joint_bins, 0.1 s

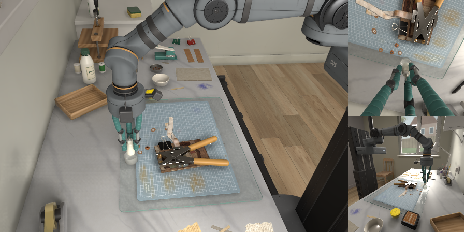R joints 12 -11 82 48 -16 59 -76, 705 -40 833, 0 -1 -100, -86 51 0, 24. Torso joints 865. Camera 675 606 1462, -12 -77 -63, -99 12 4

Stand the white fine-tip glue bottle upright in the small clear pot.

128 128 128 127 128 128 128 46 128
